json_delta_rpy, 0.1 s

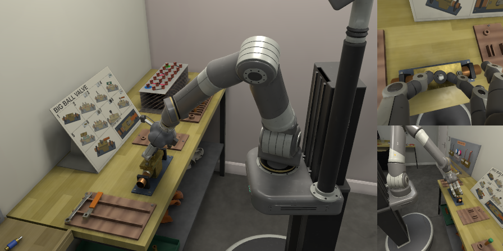R 527 -122 98, 42 -27 -87, -46 -89 6, 26, tips 0 -25 174, 30 94 176, 0 24 177, -30 95 176. Base. Camera 306 1044 932, 5 -85 -52, -100 -3 -4

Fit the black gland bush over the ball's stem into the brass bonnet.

{"arm": {"position": {"x": 0.0, "y": -0.2, "z": 0.7}, "grip": 0.24, "thumb": {"thumb_x": 0.0, "thumb_y": -4.3, "thumb_z": 0.7}, "index": {"index_x": 0.0, "index_y": 13.3, "index_z": -7.1}, "middle": {"middle_x": 0.0, "middle_y": 3.7, "middle_z": 0.0}, "ring": {"ring_x": 0.0, "ring_y": 14.3, "ring_z": -7.3}}}
